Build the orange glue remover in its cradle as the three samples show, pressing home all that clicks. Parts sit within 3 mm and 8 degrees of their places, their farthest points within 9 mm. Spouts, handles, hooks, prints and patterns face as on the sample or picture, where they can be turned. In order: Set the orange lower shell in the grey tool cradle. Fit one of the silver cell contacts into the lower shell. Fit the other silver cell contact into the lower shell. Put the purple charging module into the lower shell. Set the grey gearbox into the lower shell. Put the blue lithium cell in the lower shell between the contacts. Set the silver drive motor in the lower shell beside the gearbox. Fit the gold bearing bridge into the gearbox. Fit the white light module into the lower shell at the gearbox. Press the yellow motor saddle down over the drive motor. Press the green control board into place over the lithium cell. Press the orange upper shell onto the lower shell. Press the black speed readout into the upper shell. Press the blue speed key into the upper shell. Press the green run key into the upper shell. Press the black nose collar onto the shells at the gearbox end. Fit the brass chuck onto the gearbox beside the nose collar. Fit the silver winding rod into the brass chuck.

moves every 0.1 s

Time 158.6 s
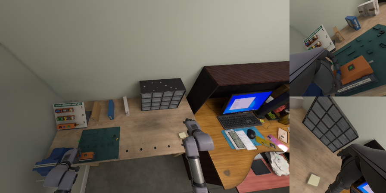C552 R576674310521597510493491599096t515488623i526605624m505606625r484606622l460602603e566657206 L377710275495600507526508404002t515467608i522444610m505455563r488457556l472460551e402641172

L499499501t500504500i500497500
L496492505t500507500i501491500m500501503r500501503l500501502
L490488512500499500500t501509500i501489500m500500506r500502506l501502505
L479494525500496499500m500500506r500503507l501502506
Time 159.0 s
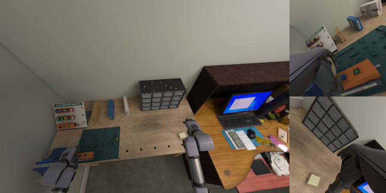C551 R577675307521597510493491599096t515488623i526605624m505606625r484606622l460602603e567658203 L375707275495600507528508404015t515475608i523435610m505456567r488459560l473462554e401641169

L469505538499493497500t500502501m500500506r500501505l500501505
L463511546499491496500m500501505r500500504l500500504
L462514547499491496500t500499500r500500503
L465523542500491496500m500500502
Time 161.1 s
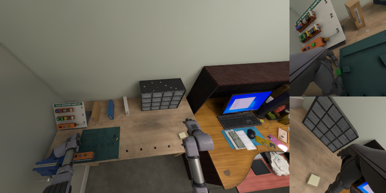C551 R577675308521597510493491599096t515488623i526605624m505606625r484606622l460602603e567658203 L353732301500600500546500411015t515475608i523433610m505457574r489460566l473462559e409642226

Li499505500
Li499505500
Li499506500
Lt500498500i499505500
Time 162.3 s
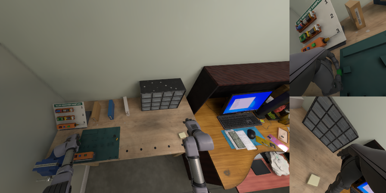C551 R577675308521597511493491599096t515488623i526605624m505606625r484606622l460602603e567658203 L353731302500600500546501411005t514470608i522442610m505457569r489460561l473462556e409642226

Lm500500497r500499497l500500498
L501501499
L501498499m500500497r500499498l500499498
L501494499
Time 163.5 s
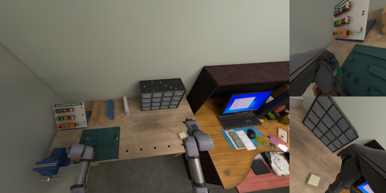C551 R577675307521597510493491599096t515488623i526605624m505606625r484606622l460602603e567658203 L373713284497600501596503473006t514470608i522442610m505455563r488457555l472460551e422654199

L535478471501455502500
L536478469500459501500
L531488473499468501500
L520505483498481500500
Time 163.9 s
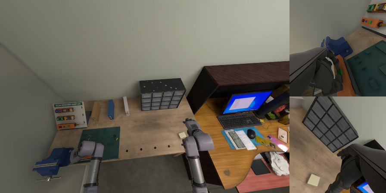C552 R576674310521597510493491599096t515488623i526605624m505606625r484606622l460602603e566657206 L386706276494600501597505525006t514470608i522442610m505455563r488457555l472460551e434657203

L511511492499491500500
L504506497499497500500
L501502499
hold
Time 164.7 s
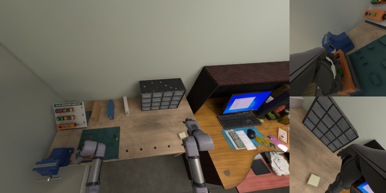C552 R576674310521597510493491599096t515488623i526605624m505606625r484606622l460602603e566657206 L387708275498600497596503526006t514470608i522442610m505455563r488457555l472460551e436657204

L499503500
L500503500
L501502499
L501502499
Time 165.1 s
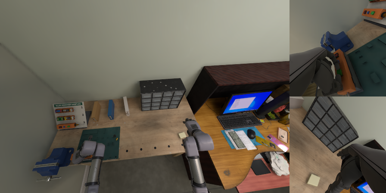C551 R577675308521597511493491599096t515488623i526605624m505606625r484606622l460602603e567658203 L388710270499600496596502527006t515470608i522442610m505455563r488457555l472460551e436658200

hold
hold
L501504498
L502506498
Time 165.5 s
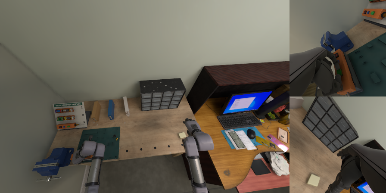C551 R577675308521597511493491599096t515488623i526605624m505606625r484606622l460602603e567658203 L388710270499600496596502527006t515470608i522442610m505455563r488457555l472460551e436658200

hold
hold
L501502499t502492497i499508496
L500500500t501497499i500503499
Lt500501500i500499500
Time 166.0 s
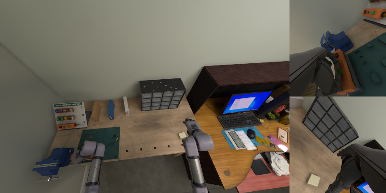C551 R577675307521597510493491599096t515488623i526605624m505606625r484606622l460602603e567658203 L388710270499600496596502527007t514470608i522442610m505455563r488457555l472460551e436658200

L500500500
Lt500502500
L501499501i500498500
L504493504501502500500t500504500i500496500
L509489508502506500500t500506500i501491500m500501503r500501503l500501502
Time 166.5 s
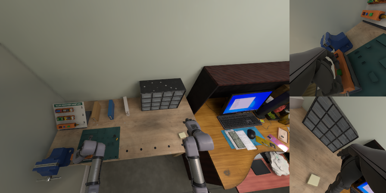C551 R577675308521597511493491599096t515488623i526605624m505606625r484606622l460602603e567658203 L389708272499600497597502524012t514473608i522439610m505455563r488457556l472460551e437658200

L519496518504515499500t501507501i501490500m500500506r500501505l501502505
L530507527508525498500t501504501i501493500m500500506r500501505l501502506
L535514532511534497500t501500500m500500506r500501506l500501505
L535516532513540496500t500499500m500501505r500501505l500500504
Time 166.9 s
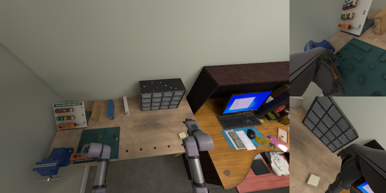C552 R576674310521597510493491599096t515488623i526605624m505606625r484606622l460602603e566657206 L401711288504600509598498482020t515478608i523430610m505456571r489459563l473462558e443658201

L533515532513542493500m500501504r500501504l500500502
L531514530511541491500
L530514532510542490500
L531516533509541488500m500500501r500500501
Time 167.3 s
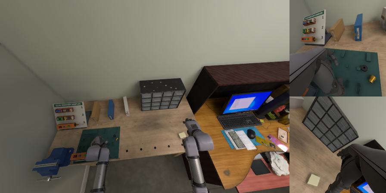C552 R576674310521597510493491599096t515488623i526605624m505606625r484606622l460602603e566657206 L416717302525596514568493427019t515477608i523430610m505456574r489460565l473462559e443658198

L531516534507538488500
L530516534505533489500
L524516527503523492500
L515515517501514495500
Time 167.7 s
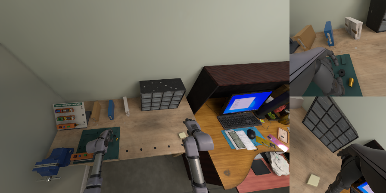C551 R577675308521597511493491599096t515488623i526605624m505606625r484606622l460602603e567658203 L429725310542590505532491406019t515477608i523430610m505456574r489460566l473462559e438657208

L507510506
hold
L500500500
hold
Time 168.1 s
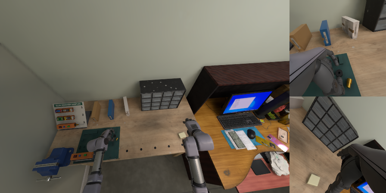C552 R576674310521597510493491599096t515488623i526605624m505606625r484606622l460602603e566657206 L430726315544590504528490405019t515477608i523430610m505456574r489460566l473462559e436655215

L500501501
L500506502
L500510504
L500511503
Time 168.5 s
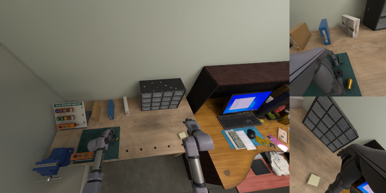C551 R577675308521597511493491599096t515488623i526605624m505606625r484606622l460602603e567658203 L430730312544590504529490405019t515477608i523430610m505456574r489460566l473462559e438656214

L500510501
L500506500
hold
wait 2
Lt500499500i500502500
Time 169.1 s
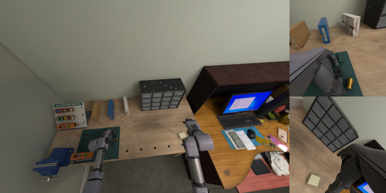C551 R577675308521597510493491599096t515488623i526605624m505606625r484606622l460602603e567658203 L430732312544590504529490405019t515477608i523430609m505456574r489460566l473462559e438655215

Lt500495500i499505500
hold
Li499505500
Li499505500
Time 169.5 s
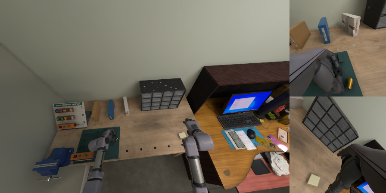C551 R577675308521597510493491599096t515488623i526605624m505606625r484606622l460602603e567658203 L430732312544590504529490405011t515472609i522436610m505456574r489460566l473462559e438655215

Lt500499500i499505500
Lt500498500i499505500
Lt501499499i500502499
Lt501493497i499507496m500500497r500500498l500500499
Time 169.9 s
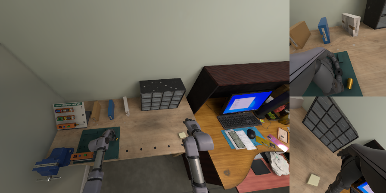C551 R577675308521597510493491599096t515488623i526605624m505606625r484606622l460602603e567658203 L430732312544590504529490405009t515472608i522440610m505456574r489460566l473462559e438655215

Lt502486494i499512492r500500497l500500497
Lt502485494i499514492m500500497
Lt503484493i499515491m500500497r500500497l500500498
Li499516491m500500497r500500497l500500498
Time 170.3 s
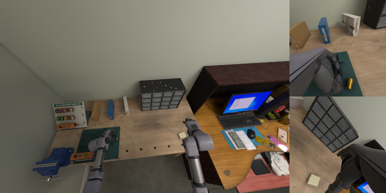C551 R577675308521597510493491599096t515488623i526605624m505606625r484606622l460602603e567658203 L430732312544590504529490405007t514470608i522440609m505456570r489460562l473462556e438655215

Lm500500497l500500498
Lm500500497r500500497l500500498
hold
L500498499t503484493m500500497r500499497l500499498
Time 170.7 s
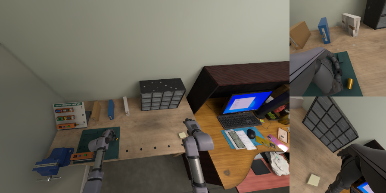C551 R577675308521597511493491599096t515488623i526605624m505606625r484606622l460602603e567658203 L430731312544590504529490405007t514470608i522440610m505456567r489459559l473462554e438655215

L499494499
L497486495500501504500m500500497r500499498l500499498
L495480488500501511500
L490482476498500523500
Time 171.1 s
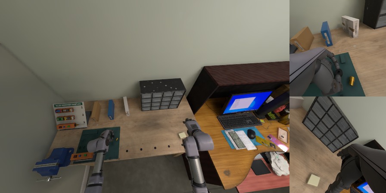C551 R577675308521597510493491599096t515488623i526605624m505606625r484606622l460602603e567658203 L428725309532595504530494405007t514470608i522441610m505456563r488458557l473461552e439657210

L486486466497500535500t504484493m500499499r500499499l500499499
L486489465497501540500
L488491468497501541500
L489493472497501539500
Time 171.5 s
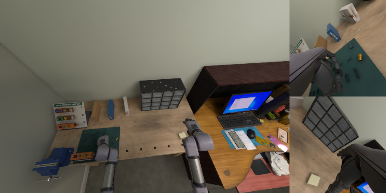C552 R576674310521597510493491599096t515488623i526605624m505606625r484606622l460602603e566657206 L419720298475597499528506404007t514470608i522441610m505455563r488457556l472460551e452657199

L490495473497501538500
L489497472498501538500
L487497470498501539500
L484497467498501540500
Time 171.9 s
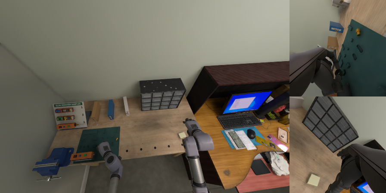C552 R576674310521597510493491599096t515488623i526605624m505606625r484606622l460602603e566657206 L411716285426567496521518404007t514470608i522441610m505455563r488457556l472460551e456657190

L481498471499502532500
L479499480499502521500
L484499489499501512500
hold
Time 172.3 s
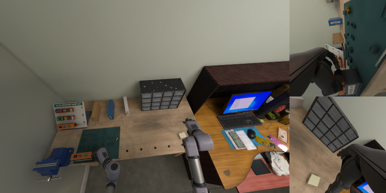C551 R577675308521597510493491599096t515488623i526605624m505606625r484606622l460602603e567658203 L404715273410544497514522403007t514470608i522441610m505455563r488457556l472460551e452658181

hold
L500501500
hold
L501501501500501503500
L502501501500503507500
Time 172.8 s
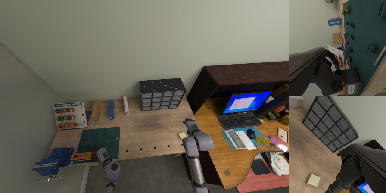C551 R577675308521597510493491599096t515488623i526605624m505606625r484606622l460602603e567658203 L404716274409542497513522403007t514470608i522441610m505455563r488457556l472460551e451658182

L499501500500503506500
L496501499
L494500500
L494500500
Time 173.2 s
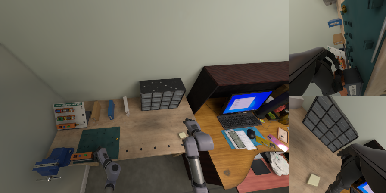C551 R577675308521597510493491599096t515488623i526605624m505606625r484606622l460602603e567658203 L403715274407537500509522403007t514470608i522441610m505455563r488457556l472460551e449658182

L494500499
L495500499
L496500499
L496500500
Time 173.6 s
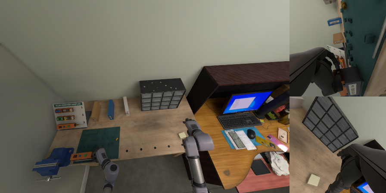C552 R576674310521597510493491599096t515488623i526605624m505606625r484606622l460602603e566657206 L400715277407537501508522403007t514470608i522441610m505455563r488457556l472460551e446657185

hold
hold
Lt505483492i499516489
hold
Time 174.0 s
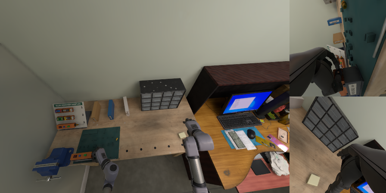C552 R576674310521597510493491599096t515488623i526605624m505606625r484606622l460602603e566657206 L400715278407537501508522403007t514470608i522441610m505455563r488457556l472460551e446657186

hold
L497500499
L495500499
L494500499
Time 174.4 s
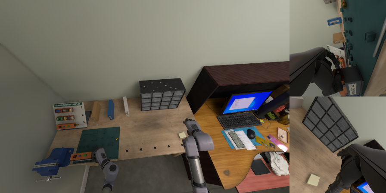C552 R576674310521597510493491599096t515488623i526605624m505606625r484606622l460602603e566657206 L400715277407537501508522403008t515470608i522441610m505455563r488457556l472460551e446657185

hold
hold
L493499500t505484493
L491499500
